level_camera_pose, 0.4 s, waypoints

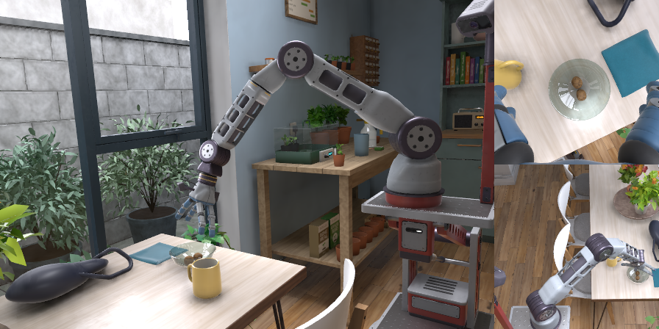R -193 392 1196, -33 93 -18, -48 0 88, 126, tips 18 -101 127, 18 102 129, -18 102 129, -18 -102 129. Camera 513, -1 16 99, 100 5 0
R452598549467593482452500588126t500500500i500500500m500500500r500500500

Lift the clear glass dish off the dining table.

R452601549468593482452500588126t500499499i500500499m500500499r500500499
